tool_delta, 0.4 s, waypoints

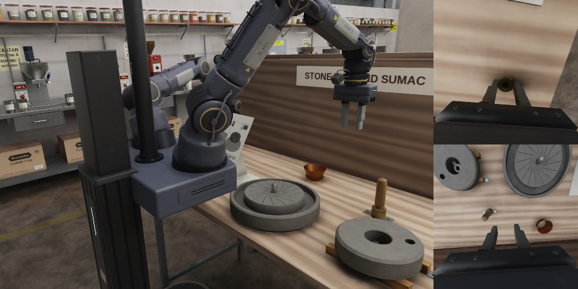R 402 239 938, 0 100 0, -62 0 79, 36. L 70 503 1593, 0 100 0, -62 0 79, 34. Base. Camera 521, -1 29 96, 100 4 0

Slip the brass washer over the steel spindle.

R500499500500500500500 L503455435500500500466 B500500500
